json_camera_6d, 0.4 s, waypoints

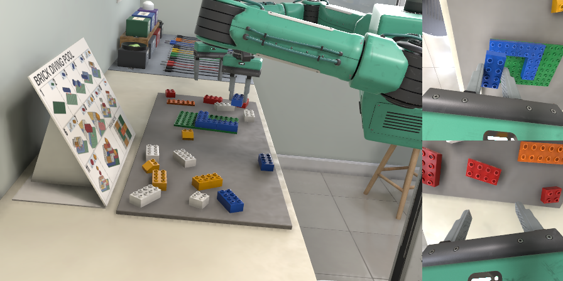R -11 -228 1760, -10 92 37, -95 2 -31, 78. L 81 -129 1469, -10 93 36, -98 -15 13, 30. Base. Camera 523, 10 -93 -37
{"right": {"position": [-0.011, -0.228, 1.760], "rotation": [0.294, 0.381, -0.877, -0.950, 0.020, -0.310], "gripper": 0.078}, "left": {"position": [0.081, -0.129, 1.469], "rotation": [-0.179, 0.335, -0.925, -0.979, -0.154, 0.133], "gripper": 0.030}, "base": [0.000, 0.000, 0.000]}

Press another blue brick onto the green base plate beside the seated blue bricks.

{"right": {"position": [-0.011, -0.228, 1.760], "rotation": [0.294, 0.381, -0.877, -0.951, 0.021, -0.310], "gripper": 0.078}, "left": {"position": [0.073, -0.090, 1.521], "rotation": [-0.091, 0.354, -0.931, -0.991, -0.126, 0.049], "gripper": 0.001}, "base": [0.000, 0.000, 0.000]}
